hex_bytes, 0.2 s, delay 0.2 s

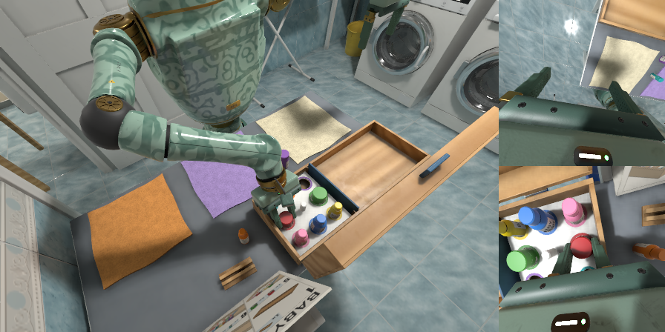R 46 571 239, 23 91 -34, -83 0 -56, 35. L 344 350 696, 0 100 0, -83 0 -56, 110. Base. Camera 1422, -7 81 58, 100 8 0

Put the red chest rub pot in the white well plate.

7FD8017FF8008008008B0800800800800800800000800800800
